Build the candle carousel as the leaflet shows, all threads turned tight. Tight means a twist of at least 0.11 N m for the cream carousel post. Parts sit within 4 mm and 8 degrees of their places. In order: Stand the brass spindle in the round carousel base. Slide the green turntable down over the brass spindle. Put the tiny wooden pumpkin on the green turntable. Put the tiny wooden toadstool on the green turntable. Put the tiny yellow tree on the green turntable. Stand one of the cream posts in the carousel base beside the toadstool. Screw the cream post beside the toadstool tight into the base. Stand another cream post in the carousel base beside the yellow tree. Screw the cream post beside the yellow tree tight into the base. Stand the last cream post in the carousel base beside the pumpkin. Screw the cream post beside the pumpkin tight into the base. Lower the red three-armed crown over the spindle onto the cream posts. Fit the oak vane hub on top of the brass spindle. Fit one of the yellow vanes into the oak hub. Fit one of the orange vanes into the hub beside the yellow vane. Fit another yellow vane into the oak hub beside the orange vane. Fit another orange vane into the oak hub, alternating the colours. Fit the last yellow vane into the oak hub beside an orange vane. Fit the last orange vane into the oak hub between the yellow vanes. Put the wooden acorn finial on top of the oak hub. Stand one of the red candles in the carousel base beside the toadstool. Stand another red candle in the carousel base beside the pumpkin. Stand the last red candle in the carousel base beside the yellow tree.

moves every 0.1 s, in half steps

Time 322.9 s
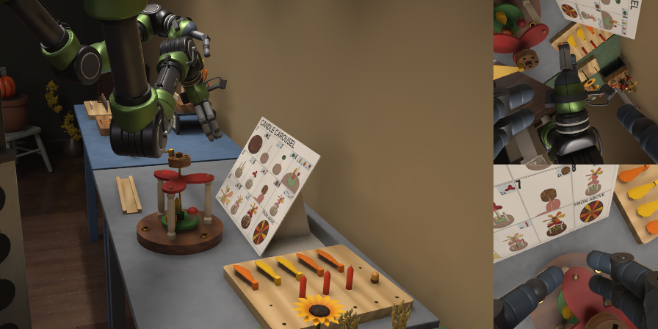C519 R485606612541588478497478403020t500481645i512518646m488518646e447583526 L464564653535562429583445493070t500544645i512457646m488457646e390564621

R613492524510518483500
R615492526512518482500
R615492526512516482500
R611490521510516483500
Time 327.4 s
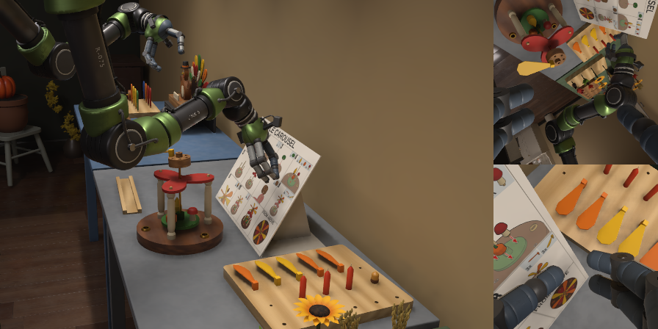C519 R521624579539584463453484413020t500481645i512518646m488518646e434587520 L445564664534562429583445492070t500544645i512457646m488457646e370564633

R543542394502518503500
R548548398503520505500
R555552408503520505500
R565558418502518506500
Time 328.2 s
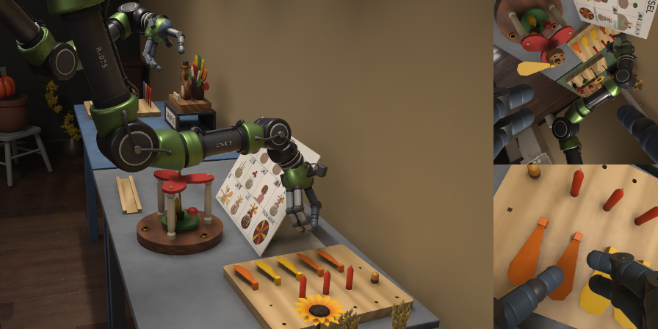C519 R543645551523587457436481426020t500481645i512518646m488518646e444585518 L445564664534562429583445492070t500544645i512457646m488457646e370564633

R589568484490506510500
R579562491490502510500
R563554495490500510500
R535534498493498505500
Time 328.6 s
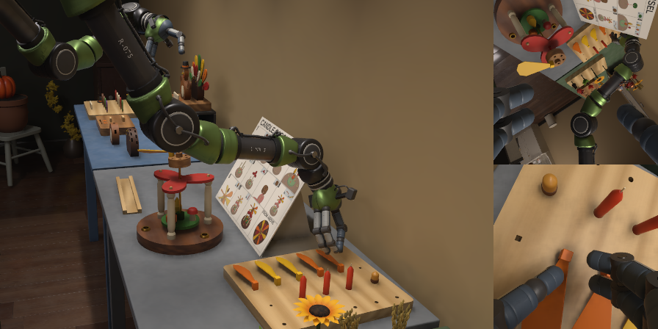C519 R558657548516586451435472429020t500481645i512518646m488518646e464576526 L445564664534562429583445492070t500544645i512457646m488457646e370564633

R513514498497498502500
hold
hold
hold
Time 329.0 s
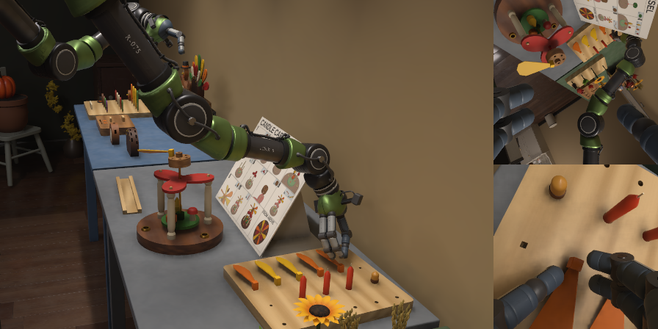C519 R560659548516585450436470429020t500481645i512518646m488518646e468573528 L445564664534562429583445492070t500544645i512457646m488457646e370564633

hold
hold
R497498500
hold
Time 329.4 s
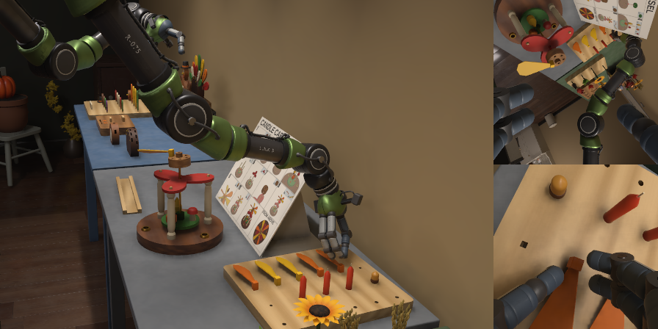C519 R560659548516585450436470429020t500481645i512518646m488518646e468573528 L445564664534562429583445492070t500544645i512457646m488457646e370564633

hold
R497496500
hold
hold
R501510492502500499500
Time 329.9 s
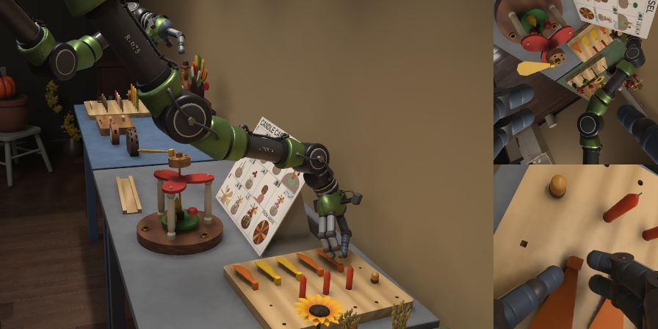C519 R560659548516585450436470429020t500481645i512518646m488518646e468573528 L445564664534562429583445492070t500544645i512457646m488457646e370564633

R504522485
R503528481
R503524483502500499500
R500514490
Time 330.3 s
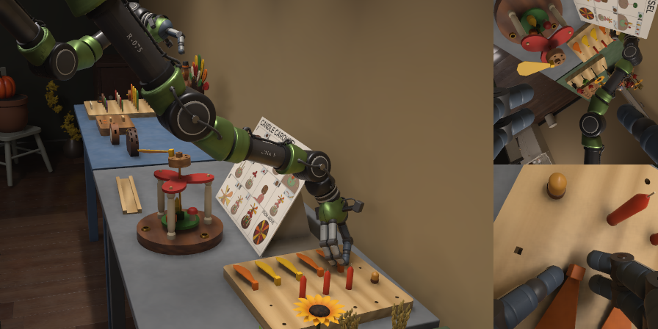C519 R561663546516585451436471429020t500481645i512518646m488518646e470572527 L445564664534562429583445492070t500544645i512457646m488457646e370564633

hold
hold
Rt500504500i500496500m500496500
Rt500505500m500495500
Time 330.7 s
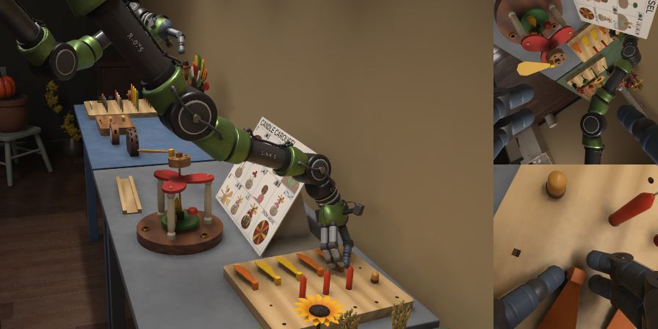C519 R561664545516586451436471429017t500483645i512516646m488517647e471572527 L445564664534562429583445492070t500544645i512457646m488457646e370564633

Ri500496500
Rt500505500i500495500m500495500
Rt500504500m500495500
Rt500501500i500499500m500499500
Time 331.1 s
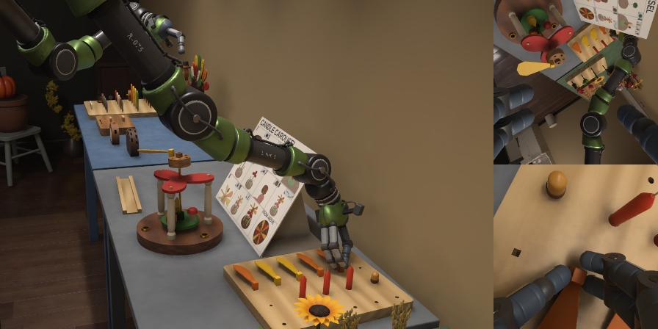C519 R561664545516586451436471429007t500487646i512512646m488512647e471572527 L445564664534562429583445492070t500544645i512457646m488457646e370564633

Rt500504498i500498499m500497499
Rt500507496i500496498m500495497
Rt500507497
Ri500496499m500494498
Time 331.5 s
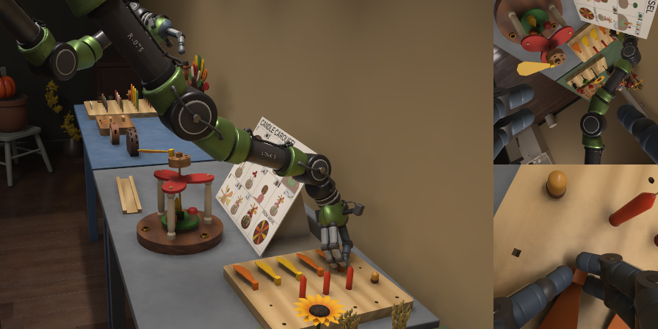C519 R561664545516586451436471429004t500489644i512508645m488512646e471572527 L445564664534562429583445492070t500544645i512457646m488457646e370564633

hold
Ri500499500
hold
Rm500493498
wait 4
R498496497
hold
hold
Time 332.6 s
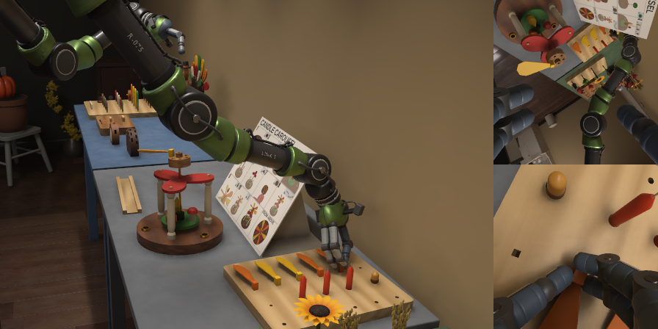C519 R561664545516586451436471429003t500489644i512507645m488511647e471572527 L445564664534562429583445492070t500544645i512457646m488457646e370564633

hold
R497486500
R497476500
R496470501
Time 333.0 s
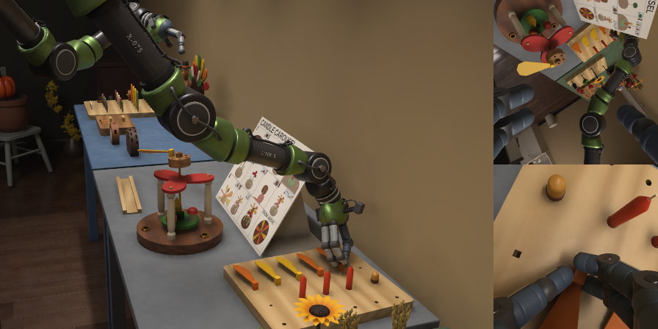C519 R561663545516586451436472429003t500489644i512507645m488512647e469573527 L445564664534562429583445492070t500544645i512457646m488457646e370564633

R494468499
R487468499500494500500
R477470502498488501500
R459468507498478501500t500505499i500499500m500492497
